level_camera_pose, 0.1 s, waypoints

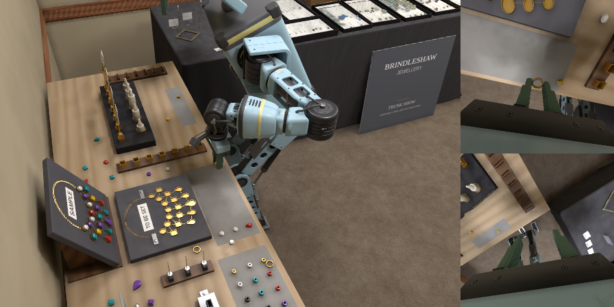R -275 736 1713, -1 100 0, -3 0 100, 61. L -26 945 964, 1 100 -1, -37 1 93, 22. Base. Camera 1033, 1 68 73, 100 -2 0
R431684678499600500497500600061 L494736491501600499463501593022 B500500500

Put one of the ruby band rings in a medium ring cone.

R431684678500600500497500600061 L489732495501600500464500593000
